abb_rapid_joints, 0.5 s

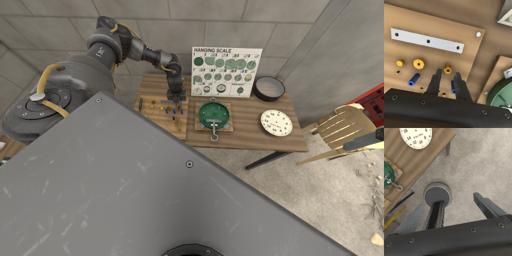R joints -32 146 36 127 -53 28 170, 422 -300 408, 0 0 -100, 0 -100 0, 110. L joints 79 48 -119 91 -54 -8 -17, 477 400 43, 0 0 -100, 52 -86 0, 28. Torso joints 897. Base. Head 34 63. Camera 102 36 724, 37 26 -89, 56 -83 0
T_ROB_R: MoveAbsJ [-31.9,145.5,36.3,127.4,-52.5,28.1,170.0], vmax, fine, tool0;
T_ROB_R: g_MoveTo 110.0;
T_ROB_L: MoveAbsJ [79.4,47.8,-118.6,90.6,-53.7,-7.6,-16.6], vmax, fine, tool0;
T_ROB_L: g_MoveTo 27.8;
Set_torso [896.7];
Set_base [0.0,0.0,0.0];
Set_head [34.3,63.1];

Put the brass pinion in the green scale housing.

T_ROB_R: MoveAbsJ [-31.8,145.4,36.3,127.4,-52.5,28.1,170.0], vmax, fine, tool0;
T_ROB_L: MoveAbsJ [77.0,46.5,-118.7,87.2,-51.6,-7.4,-18.3], vmax, fine, tool0;
Set_head [34.3,63.0];
